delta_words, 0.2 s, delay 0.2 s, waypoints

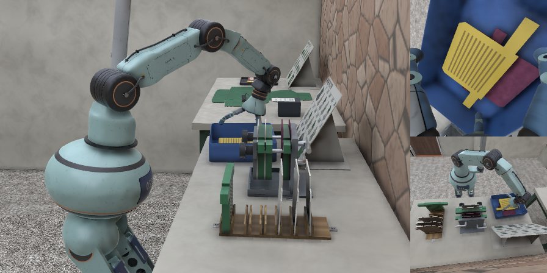R 148 557 2086, -34 94 2, 94 34 -4, 142, tips 0 -101 133, 88 50 134, -88 51 134. Base. Camera 1429, 0 26 96, 100 1 0

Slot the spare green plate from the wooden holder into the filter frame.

R up 54 near 2 tipaway 0t500501501i500501500m500500500 B500500500
